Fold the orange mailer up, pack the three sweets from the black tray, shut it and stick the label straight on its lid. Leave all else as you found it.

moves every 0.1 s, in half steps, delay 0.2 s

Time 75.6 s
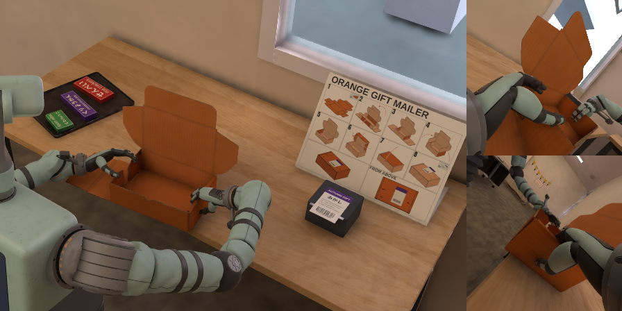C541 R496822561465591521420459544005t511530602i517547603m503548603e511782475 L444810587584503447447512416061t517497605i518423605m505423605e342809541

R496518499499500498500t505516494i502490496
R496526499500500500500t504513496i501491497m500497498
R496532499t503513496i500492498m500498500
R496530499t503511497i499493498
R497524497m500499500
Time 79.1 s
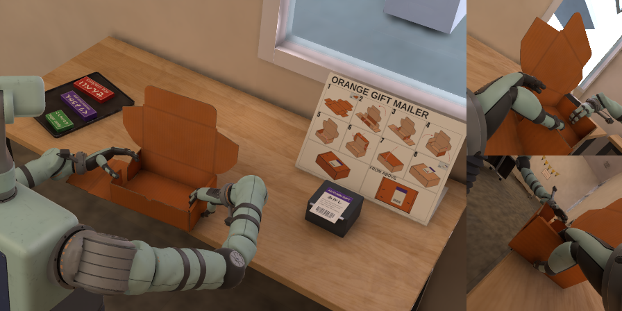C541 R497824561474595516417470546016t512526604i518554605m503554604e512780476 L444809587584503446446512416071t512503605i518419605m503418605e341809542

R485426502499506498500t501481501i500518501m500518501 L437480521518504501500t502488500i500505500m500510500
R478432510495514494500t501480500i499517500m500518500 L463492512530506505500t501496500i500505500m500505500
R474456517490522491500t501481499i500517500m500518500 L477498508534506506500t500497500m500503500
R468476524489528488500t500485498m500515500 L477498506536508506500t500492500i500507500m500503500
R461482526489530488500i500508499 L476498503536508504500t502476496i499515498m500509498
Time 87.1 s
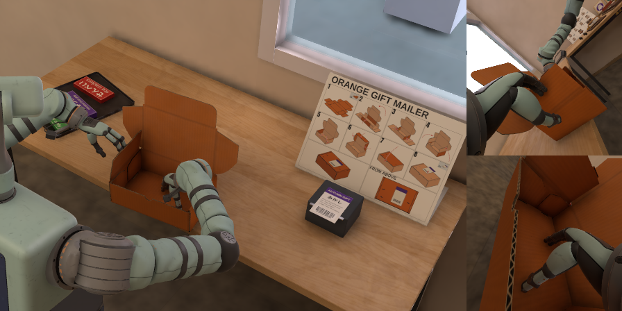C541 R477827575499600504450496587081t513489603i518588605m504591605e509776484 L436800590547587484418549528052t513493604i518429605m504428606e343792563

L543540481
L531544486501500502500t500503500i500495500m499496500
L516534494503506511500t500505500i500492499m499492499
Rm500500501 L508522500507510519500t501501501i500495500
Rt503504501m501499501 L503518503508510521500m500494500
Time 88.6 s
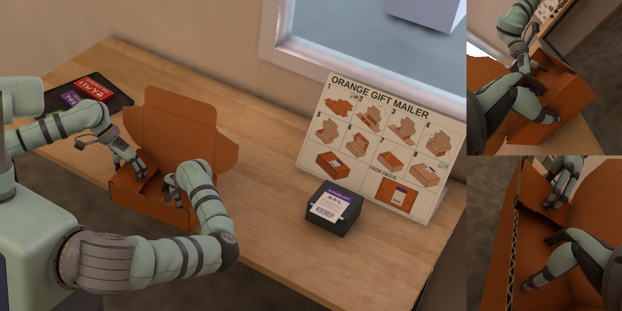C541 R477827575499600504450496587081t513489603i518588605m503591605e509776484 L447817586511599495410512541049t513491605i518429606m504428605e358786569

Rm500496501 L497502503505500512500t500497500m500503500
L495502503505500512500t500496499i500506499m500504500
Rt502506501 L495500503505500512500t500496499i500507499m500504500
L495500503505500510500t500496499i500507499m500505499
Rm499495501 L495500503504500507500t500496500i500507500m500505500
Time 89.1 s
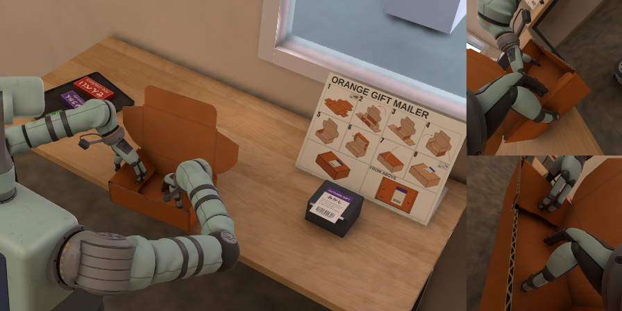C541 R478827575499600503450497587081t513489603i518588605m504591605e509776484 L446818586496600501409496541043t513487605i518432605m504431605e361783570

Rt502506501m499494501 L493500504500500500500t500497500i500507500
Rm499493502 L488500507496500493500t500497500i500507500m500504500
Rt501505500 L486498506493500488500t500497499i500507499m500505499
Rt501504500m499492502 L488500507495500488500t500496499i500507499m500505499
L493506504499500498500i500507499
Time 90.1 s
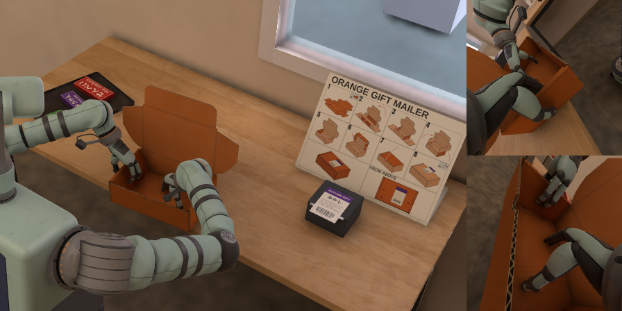C541 R477827575499600503450497587081t513489602i518588605m503591605e509776484 L443820588495600502409495541024t513478603i518441605m504440605e359784570

L494510505498500493500
Rm500489502 L490506505492500479500t500498499m500503500
L490504505487500473500t500496499i500507499
L490502505487500473500i500508498m500504499
Rm500489501 L490498505488500471500t501496499i500510498
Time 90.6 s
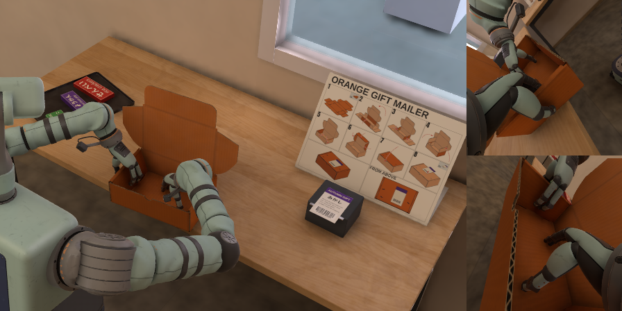C541 R478827575499600503450497587081t513490602i518588605m504592605e509776485 L444822587499600501409499541021t513475603i518441605m504440605e359785569

Rm499489501 L492496506488500471500t501495498m500506498
Rt500505501m499488502 L492494506488500471500i499511497
L491494503488500471500t500491498i499515496m500509498
Rt500505501 L493494504488498471500
L493492504489498474500t501490497i499515496
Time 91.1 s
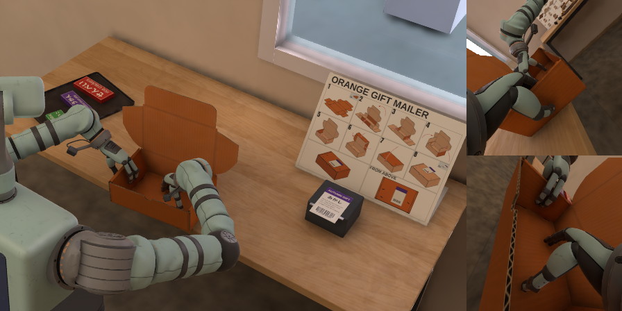C541 R477827575499600503450497587081t513489602i518588605m503591605e509776485 L443821588524596488412527540019t514473602i518441605m504441605e354792564

Rm500487502 L493494504492500483500t501488496m500508497
Lt502487495i499515495
L497494503t502486495i500516494m500509496
Rt499505501 Lt502486495i500517494
Lt502485495
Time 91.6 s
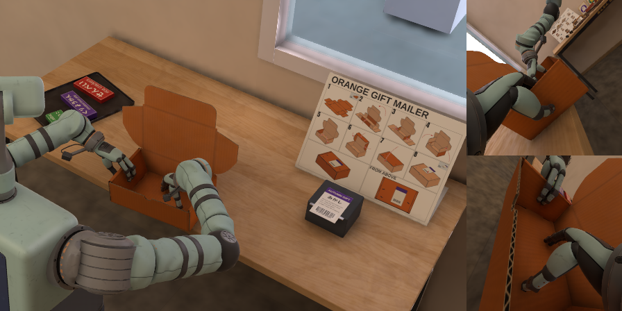C541 R477827575499600503450497587081t513489602i518588605m503591605e509776485 L443821588540590481419545537017t513473603i517443606m503442606e352796561

Rm500486502 Lt502483494i499518494m501510496
hold
L498496501504500507500t502482493i499519493
L500500500511500520500t502481492i500520492m500511495
Rt499505501 L502502501513498527500
Rm500485503 L502506501512498529500t502479491i499521492
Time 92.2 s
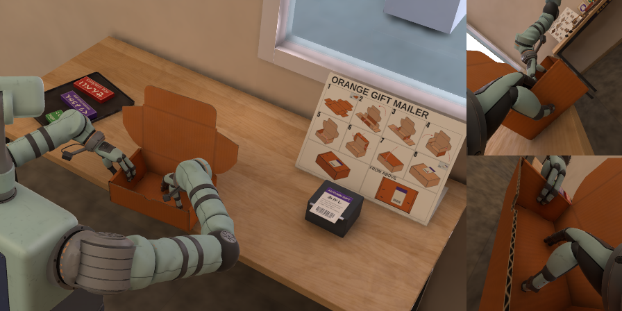C541 R477827575499600503450497587081t513489602i518588605m503591605e509776485 L443821588538591482417542538017t513473603i517443606m504443605e352795561

Rt499505501 L500510500512500529500
L500514500512500529500t503476489
Rm500485502 L502516501512500531500
L501520502514500531500t504473487i501521492
Rm501484502 L499522502514500531500
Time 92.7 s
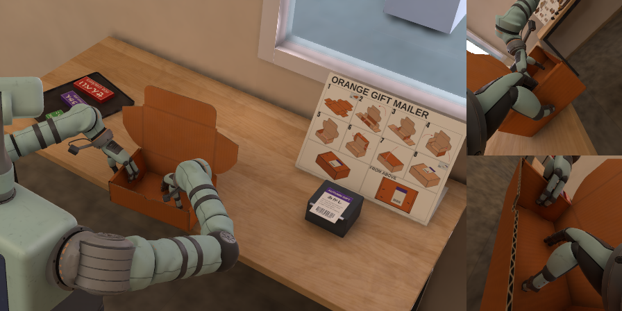C541 R477827575499600503450497587081t513490602i518588605m503591605e509776485 L443821587514599494410515541016t513474603i516445604m504445603e355789567

L499524502512500531500t504471485i501522491m500511497
Rm501484501 L494522505503500511500
L489518507493500488500t504467484i502522492
L487516509490500478500
L487514509488498476500t505466483i503523491m500511496
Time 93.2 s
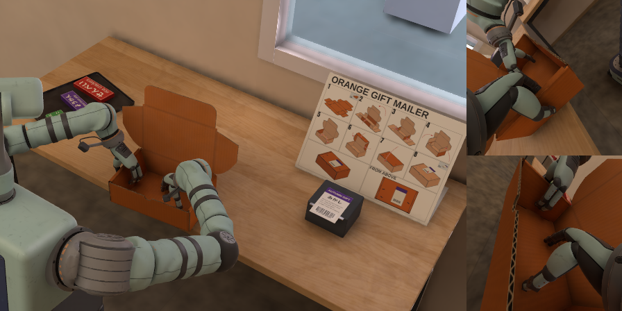C541 R477827575499600503450497587081t513490602i518588605m503590605e509776485 L444822587494600503409494542017t512476604i514447603m503445603e360783571

L489512507487498475500
L491510508487498473500t505468483i502526489m501513495
Rm501488502 L494508505488500471500
L496504501488500471500
L500498500488500471500t504473485i499523489m500511496
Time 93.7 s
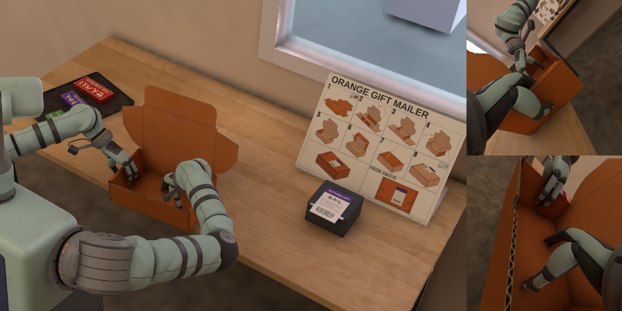C541 R477827575499600503450497587081t513490602i518588605m503587605e509776485 L443822588519598491411521540010t513469602i518447604m503446604e354790566

Rm500491502 L498498501487500473500
Rm500491502 L498498501492500479500
Rm500491502
Rm500491502 Lt504469482i500520490m501507496
Rm500492502
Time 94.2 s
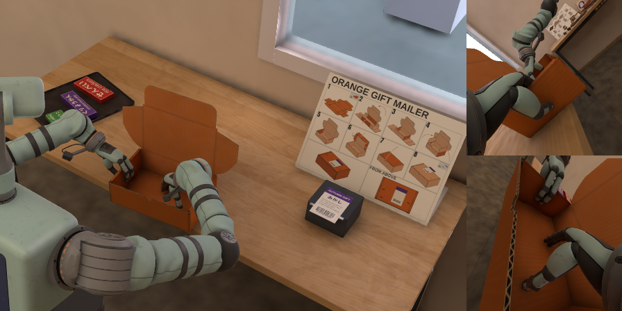C541 R477827575499600503450497587081t513491603i518588605m504587605e509776485 L443822588537591483417541538004t513469602i517452603m503453603e352795562

hold
Rm500493502
hold
L498502501497500497500t503476488i500516494m499505497
Rm500494501 L500506500502500509500t502480492i500512496m499503498
L502512501503502509500t501485494i500510497
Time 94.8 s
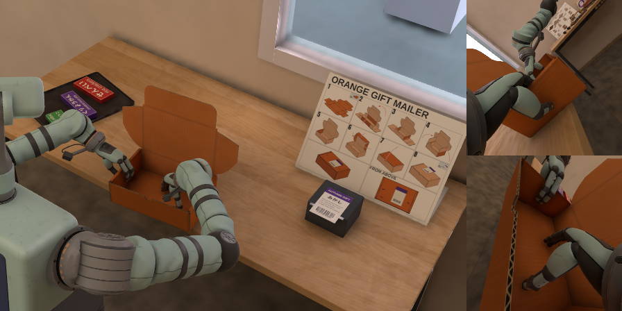C541 R477827575499600503450497587081t513492603i518588605m504588606e509776485 L443822588537592484416540538004t513469602i517452603m505452604e352795562

L502518501501502502500t501488496i500509497m500503498
Rm500495501 L502526499t501490497i500509497
Rm501496502 L502532499t501491498m500503499
L500532500t501492497
Rt501503501m501496502 L500526500t501491498i499508498m500502500
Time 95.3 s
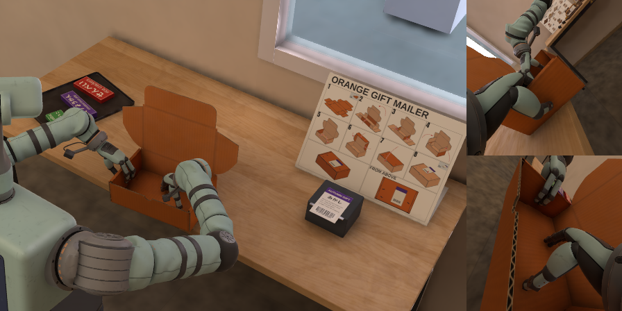C541 R477827575499600503450497587081t512491603i518588605m503588605e509776485 L442823588529595487414532539004t513468601i518451604m503450604e353793563

Rt501502500
Rm501496501 Lt501491498i500507498
Rm501497501
Lt501491497
Lm500501500
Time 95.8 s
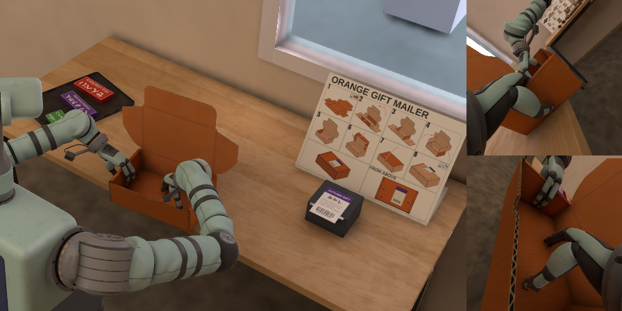C541 R477827574499600503450497587081t513492603i518588605m503589606e509776485 L443824588529595487413531539005t513470603i518452604m503452604e353793563

Rt501502500m501497501 Li499506498
hold
L501500504500500500500
Rt502502501m501498501
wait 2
Rm500499501 L500498500500500500500
hold
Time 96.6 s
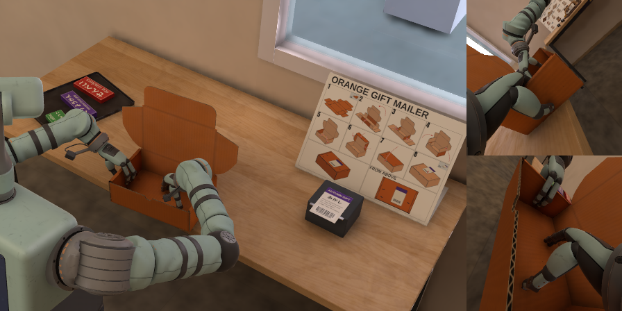C541 R477827575499600503450497587081t513491602i518588605m504588605e509776485 L443824588527595488413530539005t513470603i517452604m503451604e353793564

Rm500500501
Lt501489497i500508498m501503499
Rt501503500m499501501
L500498500500500500500
Rm499501501
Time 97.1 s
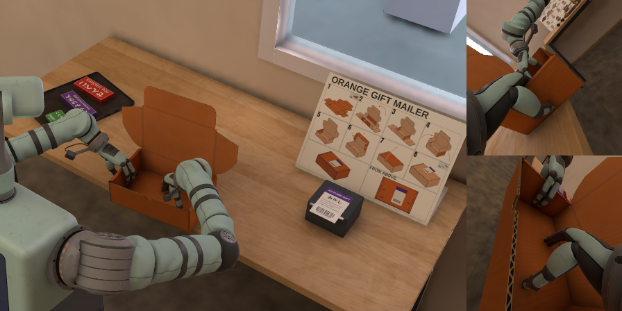C541 R477827575499600503450497587081t513492603i518588605m504588605e509776485 L443824588527596488413529539005t513470603i517453605m504452604e353793564

hold
Rm499501501
Rm499502501 Lt500493498i500504498m500501499
Rt500502500 Lt500499500i500501500m500501500
Lt500501500i500499500m500499500
Rt500502501 Lt500501500i500499500m500498500
Lt500502500i500498500m500497500
Rm499503501 Lt500502500i500498500m500497500
Lt500508500i500491500m500493500
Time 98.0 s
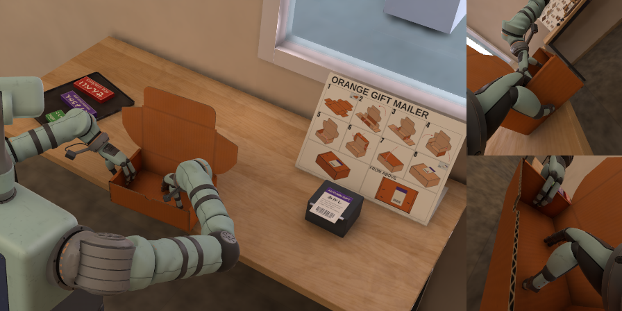C541 R477827575499600503450497587081t513492602i518588605m504588605e509776484 L443824588526596489413529539009t513473604i518451605m504450605e353792564

Li500489500m500493501
Rm499504500 Lt500504501
Rm499505500 Li500497500
Li500501500
Lt500501500
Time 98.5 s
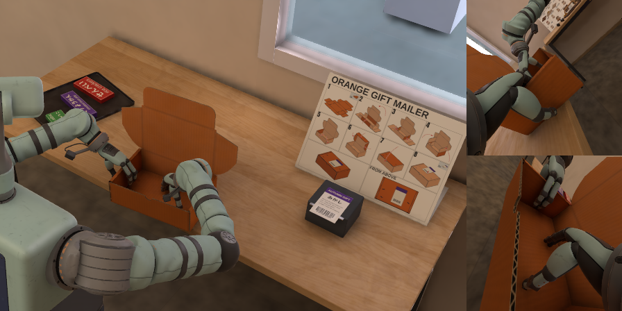C541 R477827575499600503450497587081t513492603i518588605m503588606e510776484 L443824588527596488413529539026t512480604i518439605m504442605e353792564

Rt501502500 L499488502497500495500t500503500i500499500m499497500
Rm499505499 L499456502496502493500i500498500
Rm499506499 L500430500497498497500
L502420499499490502500
L502422499499480502500
L505428497499472504500
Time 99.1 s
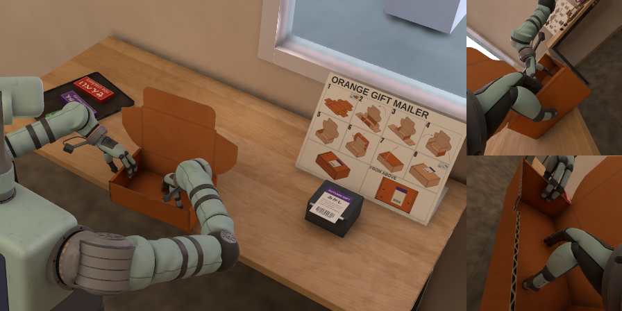C541 R477827575499600503450497587081t513492603i518588605m503590605e509776485 L443815588530595487413532538030t512482605i518439605m503439606e351790566

L507434496499468504500
L507438496499466504500
L507438496499464504500
Rm500502501 L507438496498464506500e499472516
L507438498498464506500
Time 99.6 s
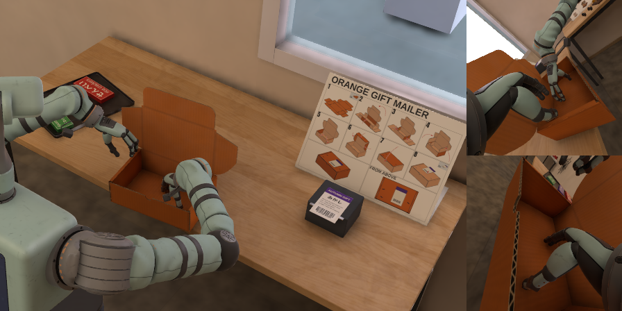C541 R477827575500600502450498587081t513492603i518588605m503591605e509776485 L444796587528596495405529514030t512482605i518439605m503439606e346782571

L509438498501464504500
L509438498501464504500
Rm500501501 L510440501498464506500
L515442506499464504500
L518444510501464502500
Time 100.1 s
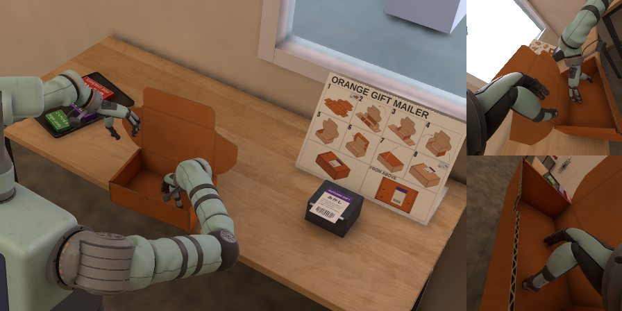C541 R477827575499600503450497587081t513492603i518588605m503591605e509776485 L446779587524597504405524481030t512482605i518439605m503439606e347772576

L523446515502464501500
L527446523503466497500
Rt500502500m499500500 L531446530504466495500
L535448536506466493500
L541452539509466492500
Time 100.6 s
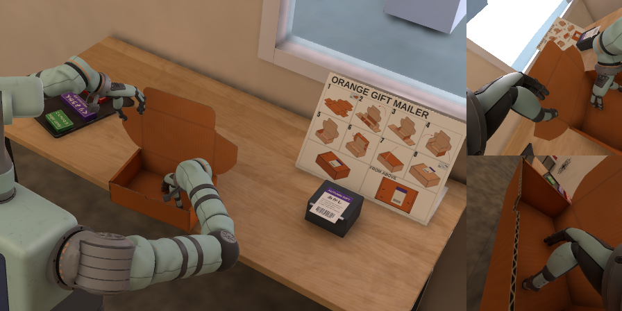C541 R477827575499600503450497587081t513492603i518588605m504591605e509776485 L451764590520597512417523450030t512482605i518439605m503439606e357759581

Rm500500501 L542454540507464492500
Rm500499501 L541462539506466493500t500498500m500501500
L534482533506472493500t501493499i500504500m500503499
L524508526506480495500t500498500i500501500m500501500
Rm500499502 L511540514503490497500i500502500m500501500
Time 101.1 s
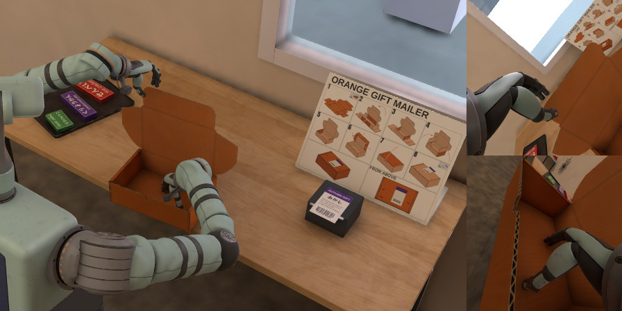C541 R477827575499600502450498587081t513492602i518588605m503591605e509776485 L462751601520595524439531427030t512482605i518439605m503439606e372750581

Rm500498502 L501550502t500497500i500504500m500504500
L499530498t500496500i500505500m500505500
L499508498502500501500t500495500i500505500m500505500
L497500497502500499500t500496500i500505500m500505500
Rm500498501 L497500497502500499500t500496500i500505500m500505500
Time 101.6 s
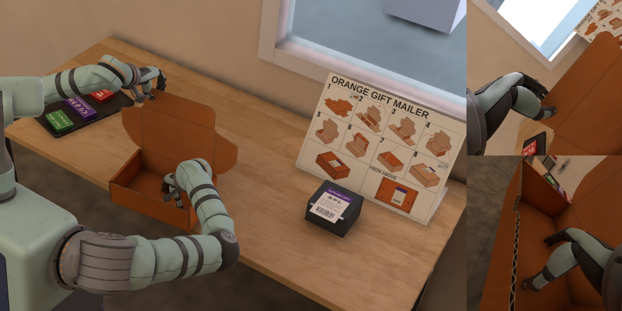C541 R477827575499600503450497587081t513492602i518588605m503591605e509776484 L465758604520594528447534423020t513477604i518444605m503444605e375754580

Rm500497501 L499500498t500496500i500505500m500505500
L499500498502500499500t500496500i500505500m500505500
L497498497t500496500i500505500m500505500
L493502488503500497500t500495500i500506500m500506500
L485508466511500493500t500495500i500506500m500505500
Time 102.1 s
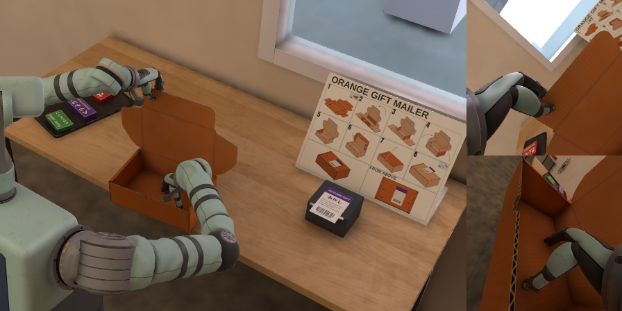C541 R477827575499600503450497587081t513492602i518588605m503591605e509776484 L464758603521593530447537424007t513471605i518451606m503451605e374755580

Rm500497501 L480514456519500487500t500496499i500504498m501502499
Rt499503500m500496501 L480520461524500484500t502481491i499515493m501505496
L486524471525500485500t504468481i498523486m501510493
L492526483526500483500t505465476i496527483m501513492
L500528494526500483500t504466477i494527483
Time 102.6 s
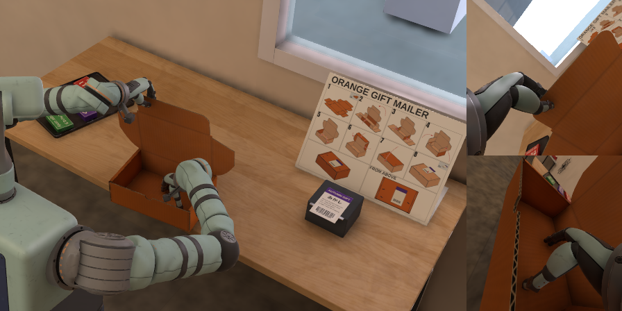C541 R477827575499600503450497587081t513492602i518588605m503591605e509776485 L460760595530586542451552429000t514466604i520454606m504456605e369762580

L503532505526500483500t504469479i497529483m501514492
Rt500502501m501495502 L506540514526500483500t505469479i497528484m502513493
Rt501502501m501494502 L510546524526500483500
L516550532525500485500e487516496
Rm502494502 L518552539525500485500
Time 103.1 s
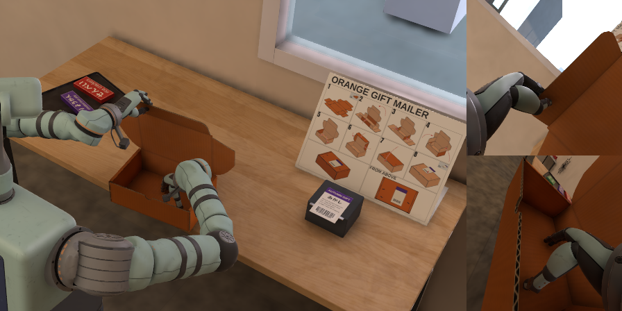C541 R477827574499600503450497587081t512492602i518588605m502591605e509776485 L459763593543565562464576446000t514461601i518452606m503454605e363770577

L519550541524500484500
Rm501494502 L519550541524502484500t505468478
L518550539520502487500
L515546534513502491500t506466476i497527484
L514544529508500494500
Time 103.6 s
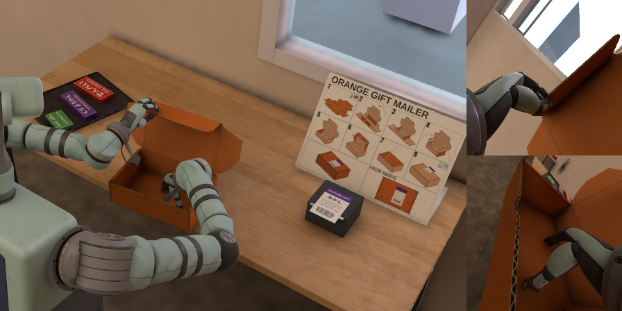C541 R477827575499600503450497587081t513491602i518588605m503590605e509776485 L464773603552539576478592468000t513464603i518454606m502453606e363775575

L513544527506500493500e519510491
Rm501493501 L510540522503502497500
L505526512500502500500t506468478i497529483m503518491
hold
hold
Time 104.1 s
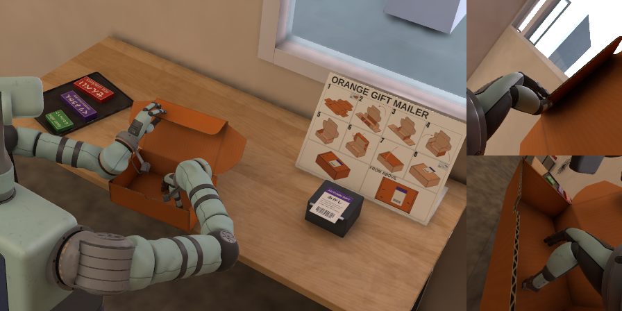C541 R477827575499600503450497587081t513491602i518588605m504590605e509776485 L467781611555524580486597480000t513463603i518453606m501451606e367778573

hold
Rm501493502
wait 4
L498504493493500504500t503479488i498518491m501511495
L494488479488500507500t500496498i500503499m500502499
Rm500493502 L488472469483502509500t500501500i500499500m500499500
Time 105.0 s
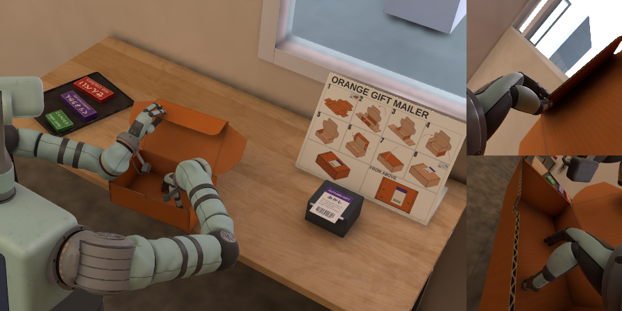C541 R477827575499600503450497587081t513491602i518588605m504590605e509776485 L468781611555523580486597481000t514463603i518453606m503451606e368778573

L485466466482502511500t500501500i499499500m500499500
L486464464484500512500t500501500i499499500m500498500
L486464464486500511500t500502500i500499500m500497500e487486509
Rm501492502 L486472469489500509500t500508501i500494499m500493500
L494486484t500513501i500489498m501491499
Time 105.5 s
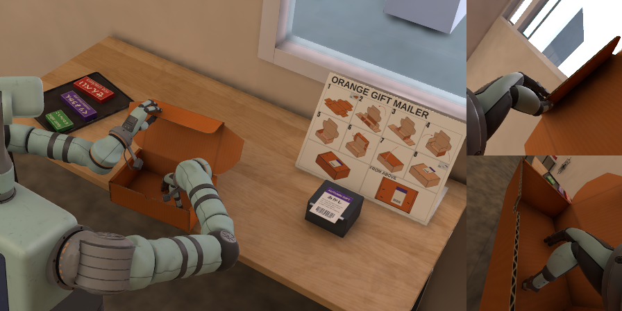C541 R477827575499600503450497587081t513491602i518588605m503590605e509776485 L464774603553537576479593469003t513466603i518449607m503449606e362776575

Li499490497m501494499
Rt499503500 Lt499507501i499493498
Li500498500
L497496495498500501500t500505500i500499501m500498500
L488482476493500504500t500505500i500499501m500496500
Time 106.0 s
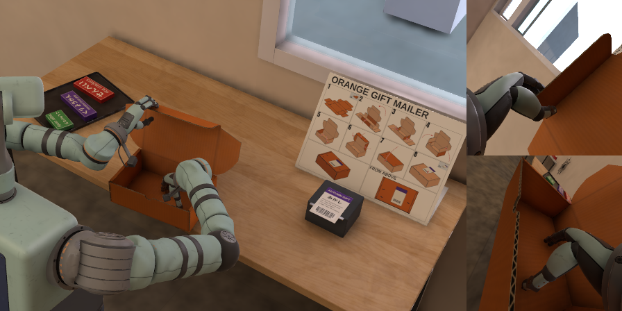C541 R477827575499600503450497587081t513491602i518588605m504590605e509776485 L462771599551543574475590465026t513478604i517438604m503440605e361775576

L480466454487500509500
Rm500492503 L472456433482500511500e503504497
L469456428482500511500e512510493
L480472456489500507500t500501500
L493492488
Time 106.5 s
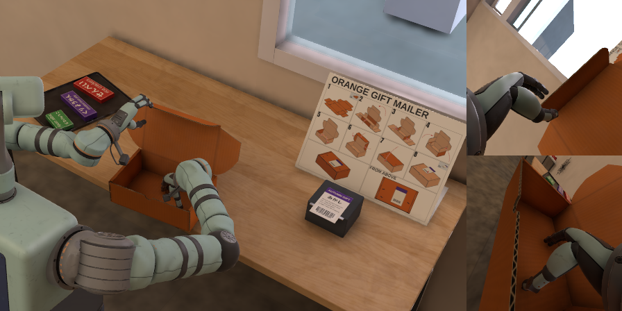C541 R477827575499600503450497587081t513491602i518588605m504590605e509776484 L458765589548553570470585457034t513484605i517436605m503436605e361776575

Lm500501500
Rm501492501
hold
L500498500
hold
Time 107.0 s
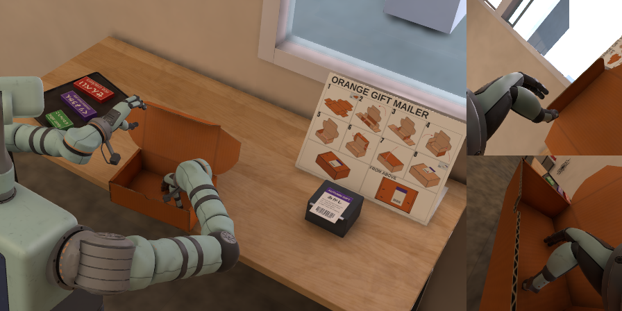C541 R477827575499600503450496587081t513491602i518588605m503590606e509776484 L455762583547557567467582453035t512484605i517436605m503437605e362777574

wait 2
R498500501500508500500t499514504i500494501m500492501 L482506511485500502500
R494486507506518502500t499514503i500489501m500488500 L462514522470500504500
R490486514510526503500t500511502i500490500m500489499 L453514524467502505500e451496504
R485492514513532504500i500494498m500490499 L452514521467502505500e448488506
R483496514513534504500t500502500i500500499m500495500 L450514521465500504500e449488502
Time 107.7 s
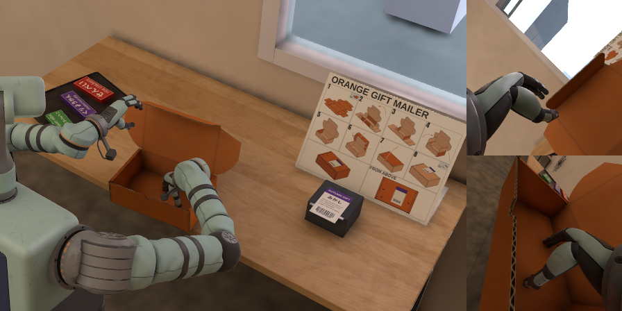C541 R477826576499600505456495590071t512498604i518581607m504582606e510776484 L451764586546565560466576444035t512484605i517436605m503437605e358778574

R485498516515532505500t501503500i500497500m500496500 L452514521465500504500
R487502517516532503500t500503500 L454516522465502506500
R489504517514532502500t501514500i500489500m500495500 L455518524465502506500
R495506525512526503500t504532496i499480498m500489499 L457518525465500504500
R501508532510518503500t505539492i499476496m500487498 L457518525467500505500t500503500i500498500m500497500
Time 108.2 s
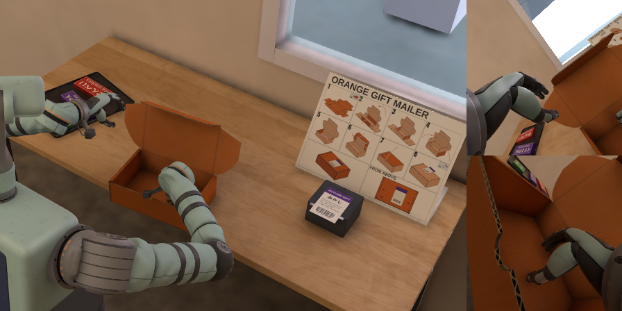C541 R473825581499598518486482597058t511503604i518573605m504573605e505784482 L438769592543583535462552423035t512485605i517436605m503437605e343774575

R502506521t502491500i500508500m500504500 L460516522467502507500t500508500i500492500m500491500
L462516516469502507500t500513500i500487500m500486500
Rt499476503 L457522510479508515500t500515500i500486500m500486500
Rt499481501m500505501 L452532509489516524500
Rt499483500 L455536505493518529500m500495500
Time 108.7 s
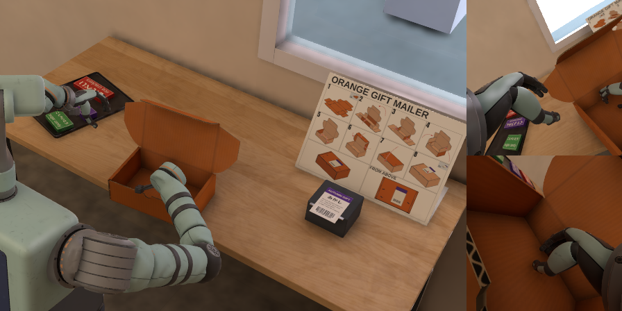C541 R473826587500597524500476597032t514522603i517566605m504568605e500788485 L427775597539592506459523412050t512492605i517429605m503429605e331768574

Rt499483500 L463534504496518528500
Rt499483499 L481520501499512516500i500499500
Rt499482499m500500499 L494504498500504506500
Rt498482499 L501496498499500502500
Rt498483499m499501499
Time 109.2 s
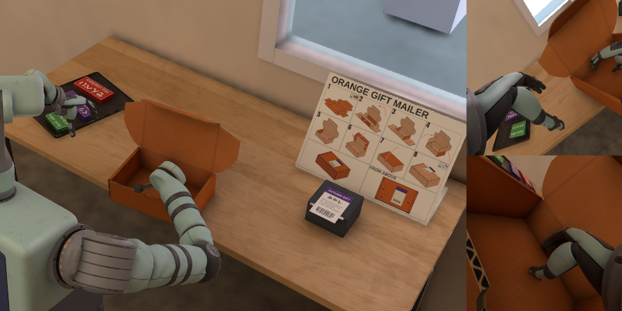C541 R473825587500597524500476597047t513512604i517571605m504572606e500788485 L415784599519598496443508418070t512502605i518420605m503419606e323764572

Rt498483499
Rm499502500 B501500500
B502500500
Rt499484498m500503500 B503500500
B505500500
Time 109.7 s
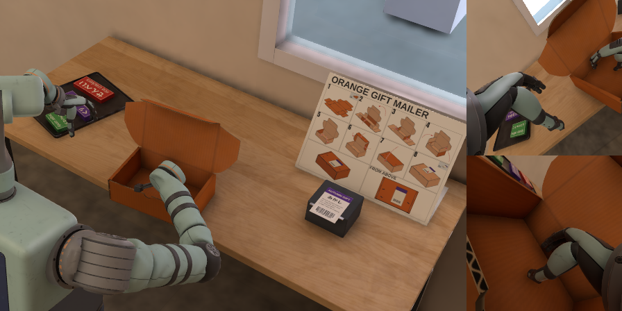C541 R473825587500597524500476597051t513507604i517571605m503571605e500787485 L415784599518598496443507418070t512503605i518419605m503419606e323763572

Rt498486498 B507500500
Rt497488498 B508500500
Rt497491498m499506501 B509500500
Rt497494498m499507501 B509500500
Rt497495499 B510500500
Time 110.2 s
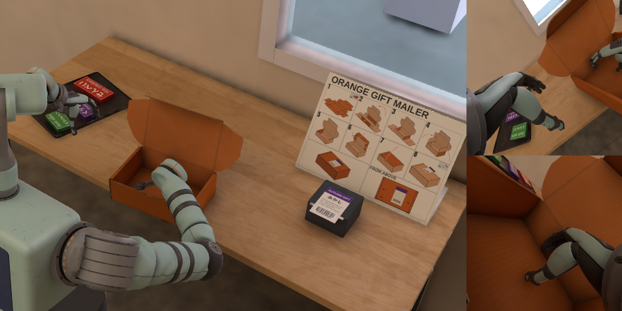C541 R474824589500597524500476597055t514502604i517571605m504569605e501788487 L417784601518598496443507418070t512503605i518419605m503419606e325763575

Rt498498499m499508500 B510500500
Rt498499499 B510500500
B510500500
Rm499506500 B510500500
B509500500
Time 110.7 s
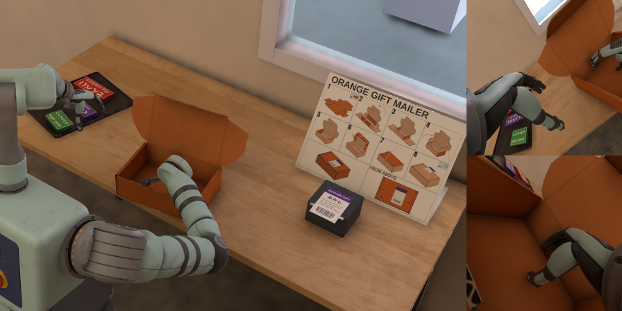C541 R477825594500597524500476597055t513504603i517571605m504572605e504788492 L420784606518598496443507418070t512503605i518419605m503419606e328763579

B508500500
Rt499497500 B507500500
B506500500
Rm499503500 B505500500
hold
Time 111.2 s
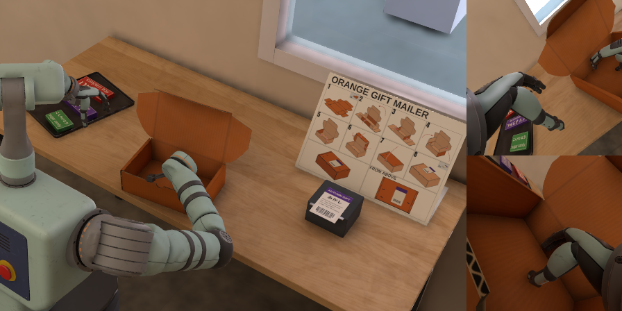C541 R480825598500597524500476597054t512506602i517571605m503573605e507788496 L422784610518598496443507418070t512503605i518419605m503419606e330763583

Rt499498501m499502501 B502500500
B504500500
B510500500
Rt499498500m500502500 B514500499
Rt500499500m500501500 B511500499
